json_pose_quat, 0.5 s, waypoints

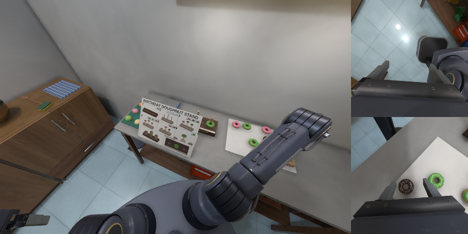R 183 -655 897, -8 50 -86, 98 17 1, 73. L 140 400 1087, 0 0 -100, 0 -100 0, 110. Base. Camera 45 -22 1530, 63 -17 -75, -26 -96 0
{"right": {"position": [0.183, -0.655, 0.897], "rotation": [0.198, -0.619, -0.740, -0.170], "gripper": 0.073}, "left": {"position": [0.140, 0.400, 1.087], "rotation": [0.001, -1.000, 0.000, 0.000], "gripper": 0.110}, "base": [0.000, 0.000, 0.000]}

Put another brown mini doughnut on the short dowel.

{"right": {"position": [0.168, -0.667, 0.866], "rotation": [0.199, -0.607, -0.752, -0.163]}}
